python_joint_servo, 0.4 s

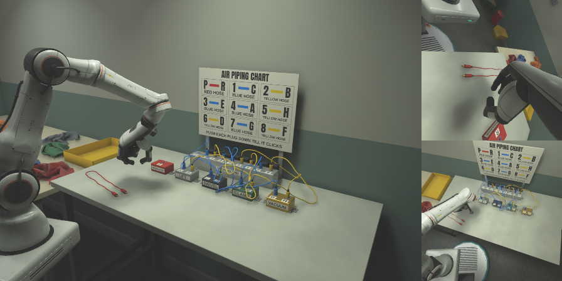R joints 32 16 102 -120 -93 55, 526 -159 101, 30 -3 -95, -23 97 -10, 10, tips 24 45 155, 25 89 157, 9 62 105, -14 57 94, -30 55 85. Torso joints 471. Base. Camera -599 -744 596, 93 22 -30, 24 -97 1
arm.servo_j([0.556, 0.287, 1.776, -2.089, -1.632, 0.961])
arm.gripper.move(0.010)
arm.move_thumb(0.024, 0.045, 0.155)
arm.move_index(0.025, 0.089, 0.157)
arm.move_middle(0.009, 0.062, 0.105)
arm.move_ring(-0.014, 0.057, 0.094)
arm.move_little(-0.030, 0.055, 0.085)
torso.move(0.471)
base.move(0.000, 0.000, 0.000)

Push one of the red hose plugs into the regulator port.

arm.servo_j([0.343, 0.353, 1.723, -2.285, -1.857, 1.195])
arm.gripper.move(0.009)
arm.move_middle(0.009, 0.061, 0.105)
